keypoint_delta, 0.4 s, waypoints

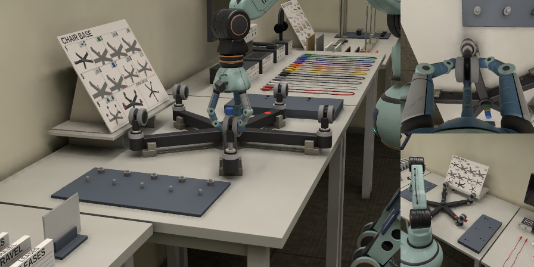R 71 450 1611, 1 100 -5, -64 4 77, 36, tips 0 -27 146, 24 14 146, -20 12 145. Base. Camera 582, -1 28 96, 100 2 0

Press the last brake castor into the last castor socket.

R500510500490500511509499488t501531483i464474472m529482482 B500500500
